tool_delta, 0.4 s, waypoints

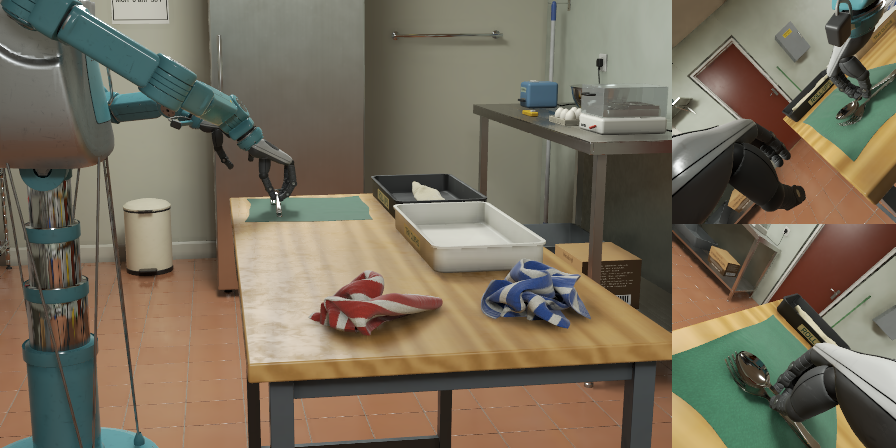R -141 404 2215, 1 100 0, 98 -1 17, 1, tips 15 38 124, 21 54 125, 4 55 125. L -248 350 2419, 34 94 0, -94 34 0, 40, tips 15 -19 125, 21 -74 125, 4 -74 125. Base. Camera 437, 0 21 98, 100 1 0

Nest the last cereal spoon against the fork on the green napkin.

R501496508500500497499t501509497i499495498m500497499 L500501499500500500501t500500500i501501500m500501500 B500500500
